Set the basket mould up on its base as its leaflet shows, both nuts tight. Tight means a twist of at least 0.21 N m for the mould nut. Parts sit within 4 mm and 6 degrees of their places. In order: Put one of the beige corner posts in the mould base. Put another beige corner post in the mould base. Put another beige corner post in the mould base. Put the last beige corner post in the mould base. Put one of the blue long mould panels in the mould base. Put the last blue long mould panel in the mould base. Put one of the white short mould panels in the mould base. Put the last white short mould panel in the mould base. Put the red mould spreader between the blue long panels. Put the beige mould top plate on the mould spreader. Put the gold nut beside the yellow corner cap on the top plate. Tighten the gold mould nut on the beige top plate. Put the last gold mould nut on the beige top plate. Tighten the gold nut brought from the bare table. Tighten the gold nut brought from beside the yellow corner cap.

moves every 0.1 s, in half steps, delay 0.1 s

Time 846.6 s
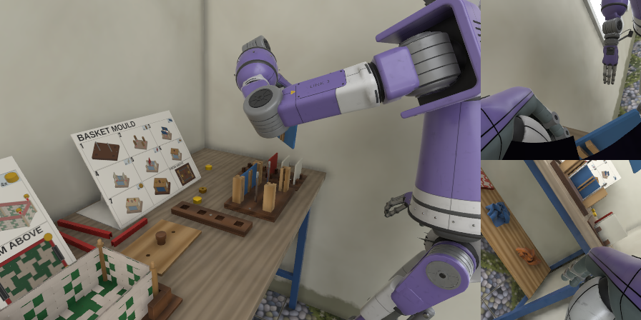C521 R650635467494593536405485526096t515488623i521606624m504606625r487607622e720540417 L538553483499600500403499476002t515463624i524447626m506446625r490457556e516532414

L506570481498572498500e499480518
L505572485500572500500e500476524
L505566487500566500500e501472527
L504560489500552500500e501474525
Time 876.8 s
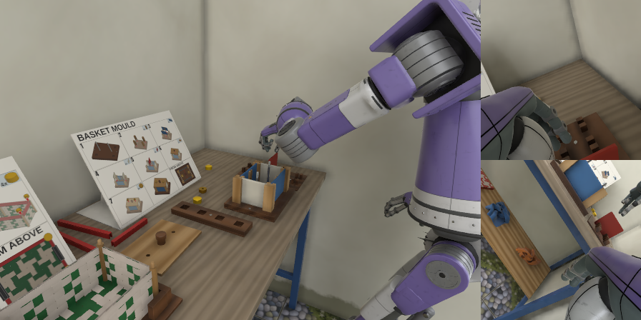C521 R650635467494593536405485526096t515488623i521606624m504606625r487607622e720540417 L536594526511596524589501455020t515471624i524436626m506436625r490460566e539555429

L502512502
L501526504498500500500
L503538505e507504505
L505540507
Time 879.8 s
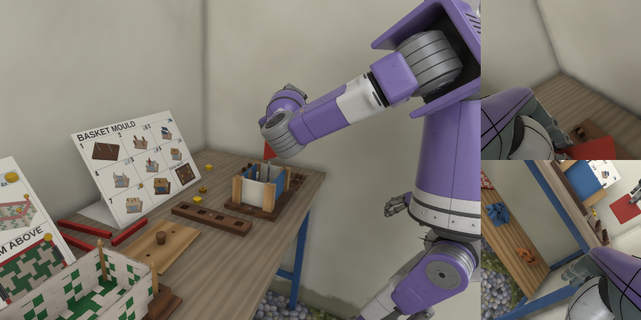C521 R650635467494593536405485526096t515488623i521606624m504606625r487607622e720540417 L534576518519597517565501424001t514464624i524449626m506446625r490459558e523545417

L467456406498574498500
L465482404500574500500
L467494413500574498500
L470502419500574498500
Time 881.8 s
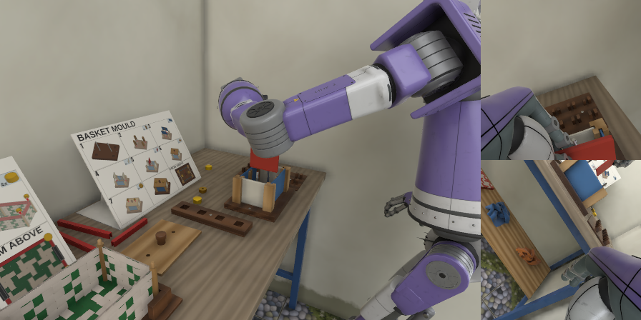C521 R650635467494593536405485526096t515488623i521606624m504606625r487607622e720540417 L521576480524597491468499405001t514464624i524449626m506446625r490458556e514538391

L500512500
L500512500
L500512500
L500512500
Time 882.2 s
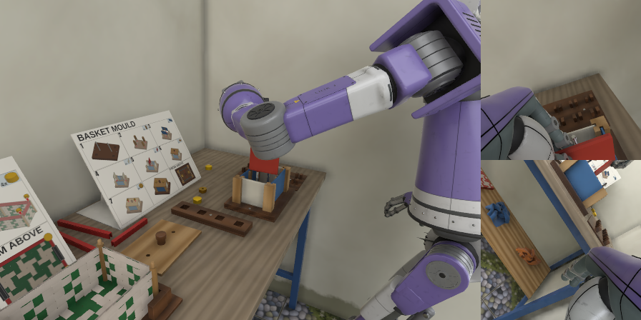C521 R650635467494593536405485526096t515488623i521606624m504606625r487607622e720540417 L521579480524597491469499405001t514464625i523449626m506447625r490457556e515539390

L500512500
L500512500
L500512500
L500514500
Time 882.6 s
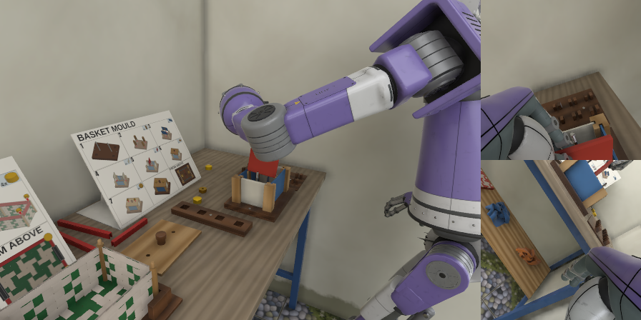C521 R650635467494593536405485526096t515488623i521606624m504606625r487607622e720540417 L521581480524597491469499405001t515464625i523449626m506447625r490457556e515540390

L500512500
L498498500
Lt500487496i500502499m500504498
hold
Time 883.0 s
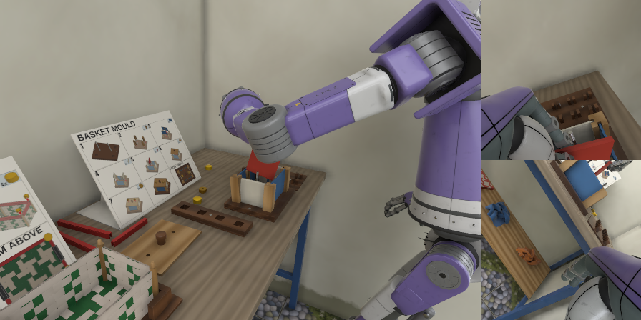C521 R651635467494593536405485526096t515488623i521606624m504606625r487607622e720540417 L522582480524597491469499405002t516464625i523449626m506447625r490457556e515540390

hold
hold
hold
L500490502
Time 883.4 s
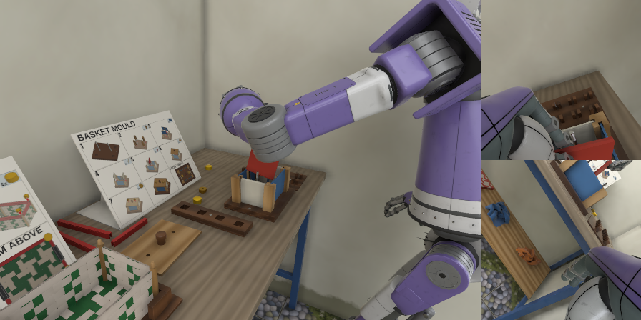C521 R650635467494593536405485526096t515488623i521606624m504606625r487607622e720540417 L521582480524597491469499405002t516464625i524449626m506446625r490457556e515540390

L500480502
L500472500
L500474500498500498500t499487496i500501499m500505497
L496484501494502487500
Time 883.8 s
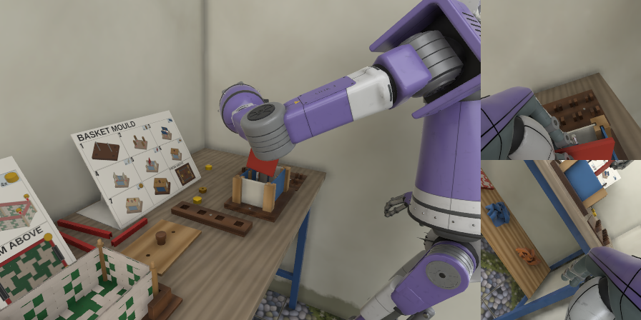C521 R650635467494593536405485526096t515488623i521606624m504606625r487607622e720540417 L521579480524597491469499405002t516464625i524449626m506446625r490457556e515539390

L493496503490504476500
L493502505491504474500
L495502505492504476500
hold
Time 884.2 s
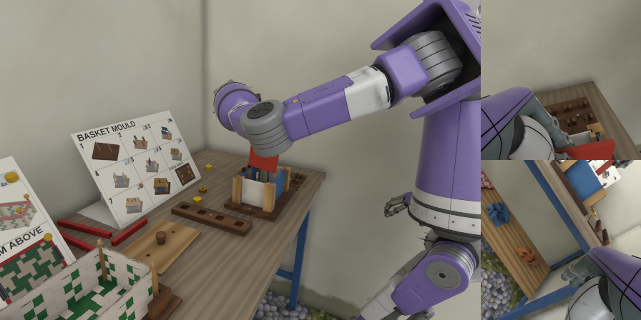C521 R650635467494593536405485526096t515488623i521606624m504606625r487607622e720540417 L521577480537592486467498406002t515464625i524449626m507446625r490457556e515539395

hold
hold
L500502498498498500500
L502504498494496501500
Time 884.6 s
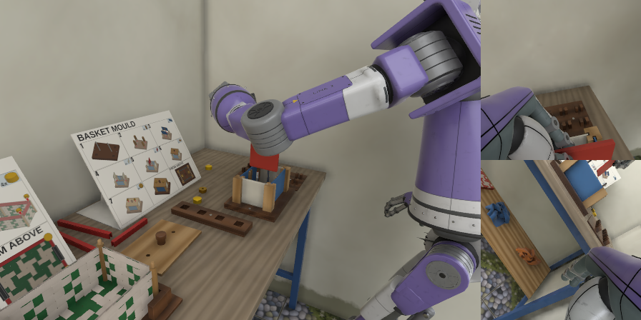C521 R650635467494593536405485526096t515488623i521606624m504606625r487607622e720540417 L521576480542589484466498406002t515464625i524449626m507446625r490457556e515539398

L502508500493496503500
L502510500
L500512500
L500512500
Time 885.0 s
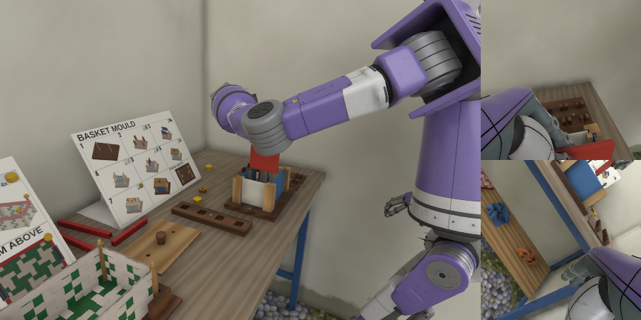C521 R650635467494593536405485526096t515488623i521606624m504606625r487607622e720540417 L521578480541589482468495405002t515464625i524449626m507446625r490457556e515539398

L500512500
L500512500
L500512500
L500512500
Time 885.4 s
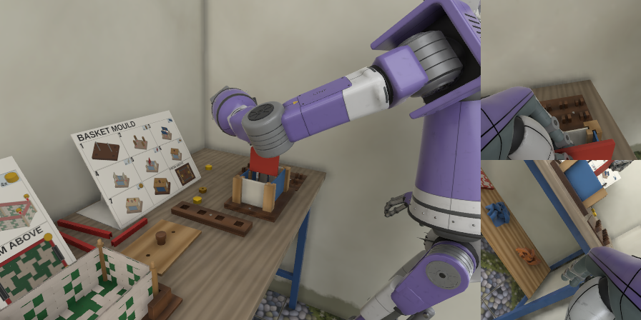C521 R650635467494593536405485526096t515488623i521606624m504606625r487607622e720540417 L521581480541589482468495405002t515464625i524449626m507446625r490457556e516540398

L500512500
L500512500
L500512500
L500510500
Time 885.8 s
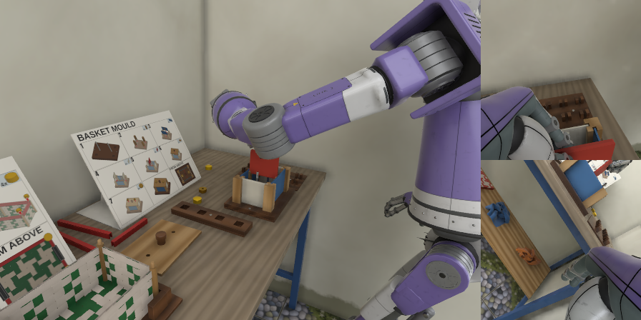C521 R650635467494593536405485526096t515488623i521606624m504606625r487607622e720540417 L521583480541589482468495405002t515464625i524449626m507446625r490457556e516541398

L500504500
hold
hold
L500516500
L500534500
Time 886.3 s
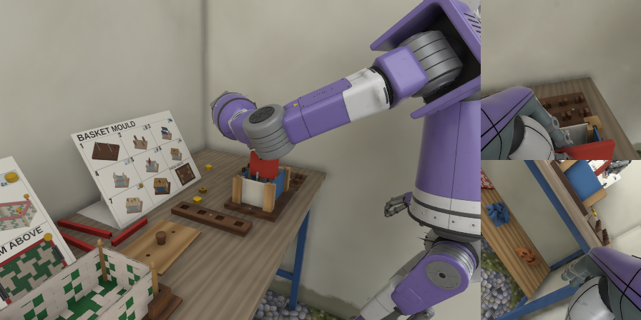C521 R650635467494593536405485526096t515488623i521606624m504606625r487607622e720540417 L521584480541589482468495405002t515464625i524449626m507446625r490457556e516542398

L500550500
L500556500
L500558500
L500554500
